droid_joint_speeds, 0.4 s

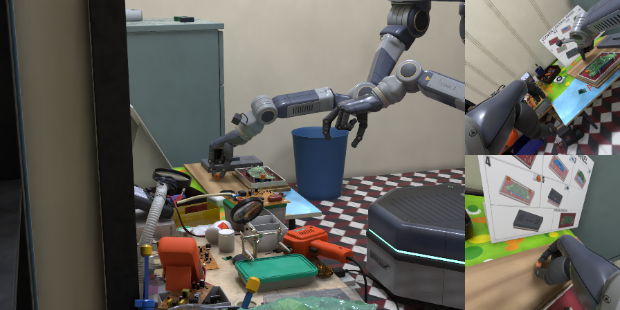R joints -22 45 33 43 -49 -48 61, 695 -181 358, 20 12 -97, 70 -71 6, 2, tips 15 34 125, 16 59 126, 7 44 68, -10 41 60, -22 40 54. L joints 79 42 -112 129 4 -64 44, 430 132 508, 30 -7 -95, -93 20 -31, 57, tips 15 -10 124, 23 -83 125, 6 -83 125, -10 -41 66, -21 -39 59. Torso joints 169. Base. Camera 1130 1888 903, -22 -95 -23, -97 23 -2

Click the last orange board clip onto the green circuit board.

[0.15, 0.25, -0.21, -0.36, -0.03, -0.22, -0.89, 1.00, 0.000, 0.000, 0.000, 0.000, 0.000, 0.000, 0.000, 0.000, 0.000, 0.000, 0.000, 0.000, 0.000, 0.000, 0.000, 0.00, 0.00, 0.00, 0.00, 0.00, 0.00, 0.00, 0.40, 0.000, 0.000, 0.000, 0.000, 0.000, 0.000, 0.000, 0.000, 0.000, 0.000, 0.000, 0.000, 0.000, 0.000, 0.000, 0.000, 0.000, 0.000, 0.000]
